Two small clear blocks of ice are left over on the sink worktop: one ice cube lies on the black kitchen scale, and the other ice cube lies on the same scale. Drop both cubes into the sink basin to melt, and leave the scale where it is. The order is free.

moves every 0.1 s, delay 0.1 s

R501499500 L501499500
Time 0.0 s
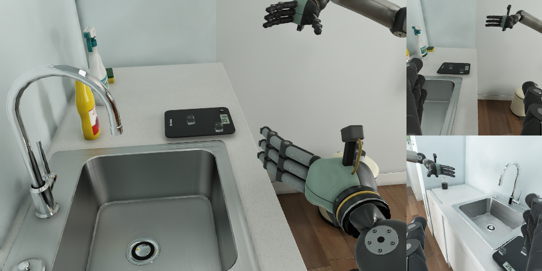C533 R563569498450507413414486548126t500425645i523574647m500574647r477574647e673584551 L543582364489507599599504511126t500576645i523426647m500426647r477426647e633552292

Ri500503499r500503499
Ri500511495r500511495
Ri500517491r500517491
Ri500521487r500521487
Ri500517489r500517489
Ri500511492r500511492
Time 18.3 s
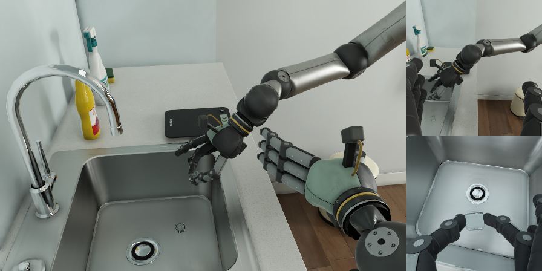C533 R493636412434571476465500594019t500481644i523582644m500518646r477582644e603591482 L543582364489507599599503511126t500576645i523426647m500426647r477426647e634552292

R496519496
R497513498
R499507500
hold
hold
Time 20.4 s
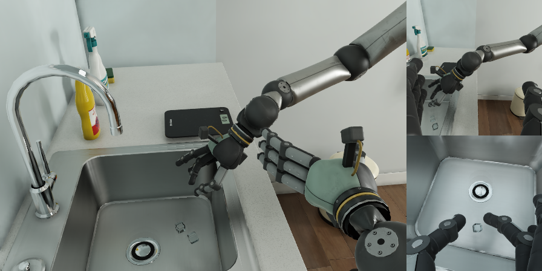C533 R496639411434571475465500594025t500479645i523582644m500521646r477582644e604593483 L543582364489507599599503511126t500576645i523426647m500426647r477426647e634552292

R536473516t500487500i500513490m500512500r500513490e517513522
R533475514501500499500t500487500i500509493m500512500r500509493e515510515
R530477512t500487500i500507494m500512500r500507494e514510508
R525480510t500489500m500510500
R520483509t500492500
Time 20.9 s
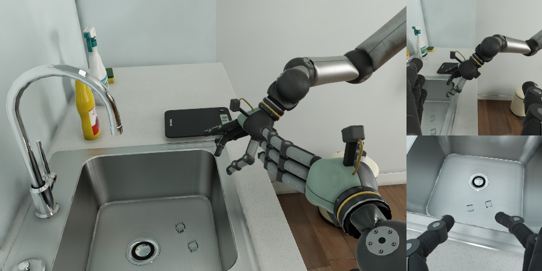C533 R515625419434571476465500594061t500460645i523599633m500539647r477599633e616602494 L543582364489507599599503511126t500576645i523426647m500426647r477426647e634552292

R515486506i500504497r500504497
R511490505500500499500
R506494503i500502498r500502498e505505491
hold
hold
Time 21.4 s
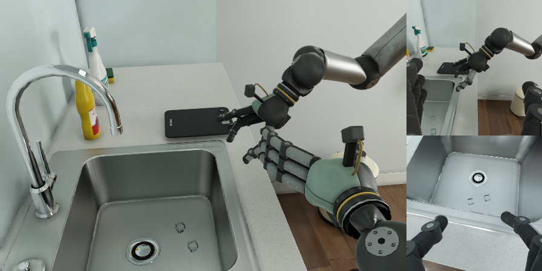C533 R521620421435572476465500594071t500455645i523602630m500544646r477602629e620605492 L543582364489507599599503511126t500576645i523426647m500426647r477426647e634552292

hold
hold
hold
hold
hold
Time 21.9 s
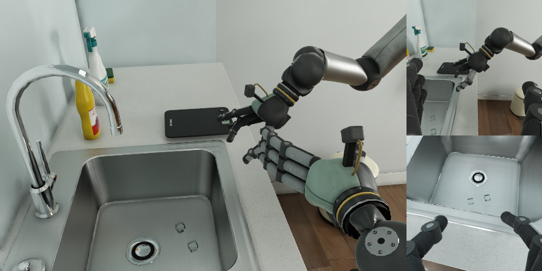C533 R521620421435572476465500594072t500454645i523602629m500544646r477602629e620605492 L543582364489507599599503511126t500576645i523426647m500426647r477426647e634552292

hold
hold
hold
hold
hold
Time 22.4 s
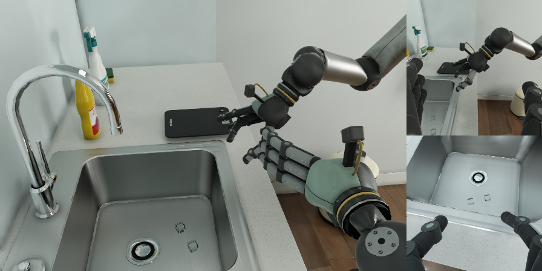C533 R521620421435572476465500594072t500454645i523602629m500544646r477602629e620605492 L543582364489507599599503511126t500576645i523426647m500426647r477426647e634552292

done
